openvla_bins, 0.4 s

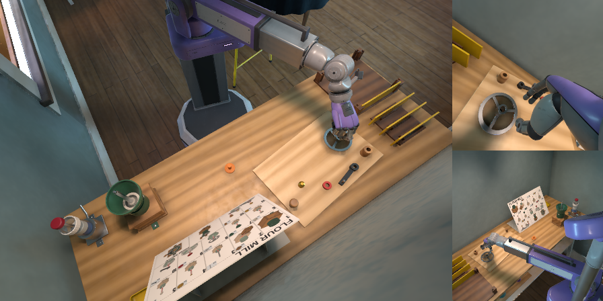R 403 -72 813, 7 42 90, 39 83 -41, 40, tips 15 20 122, 23 75 123, 6 75 122, -9 31 79, -19 32 71. Base. Camera 843, -8 -42 -91

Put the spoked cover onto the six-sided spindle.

145 131 148 128 127 124 109 128 128 128 128 128 128 128 128 128 128 128 128 128 128 128 128 128 128
